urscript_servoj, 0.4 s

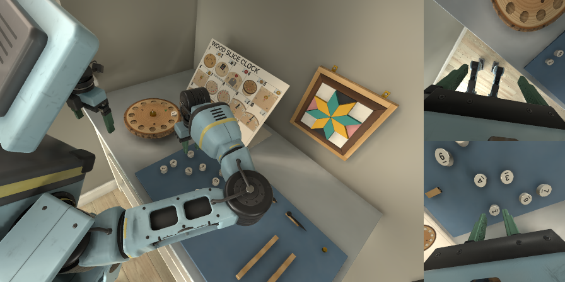R joints 142 56 -94 109 -80 94 -1, 509 -280 53, 0 1 -100, -81 58 0, 35. L joints 148 10 -76 107 -65 100 -78, 370 -17 161, 0 0 -100, 0 -100 0, 110. Torso joints 225. Base. Camera 62 -487 624, 66 20 -73, 41 -91 12
servoj([2.4741, 0.9714, -1.6369, 1.9035, -1.3967, 1.6471, -0.0150]) # right
rq_move(175) # right
servoj([2.5804, 0.1760, -1.3180, 1.8735, -1.1423, 1.7509, -1.3602]) # left
rq_move(0) # left
set_torso([0.225])
set_base([0.000, 0.000, 0.0000])

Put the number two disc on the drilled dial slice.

servoj([2.4347, 0.9815, -1.6492, 1.9198, -1.4332, 1.6117, -0.0121]) # right
